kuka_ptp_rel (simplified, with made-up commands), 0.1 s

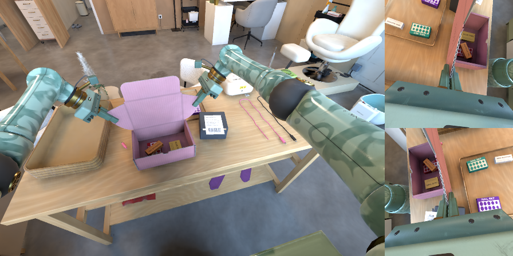R joints 82 17 -69 27 136 -99 -55, 642 -167 163, -1 60 -80, 100 1 -1, 2. L joints 72 13 -34 37 108 -110 -44, 635 151 157, 0 -59 -81, -100 -1 1, 2. Torso joints 362. Base. Head -15 47. Camera 135 -20 579, 66 -17 -73, -26 -97 0

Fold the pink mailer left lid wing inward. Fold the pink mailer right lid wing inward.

R: PTP_REL {A1 -0.08, A2 0.24, A3 -0.01, A4 0.43, A5 -0.06, A6 0.24, A7 0.28}
R: GRIP(0.0)
L: PTP_REL {A1 -0.27, A2 0.24, A3 0.00, A4 0.67, A5 -0.01, A6 0.11, A7 0.45}
L: GRIP(0.0)
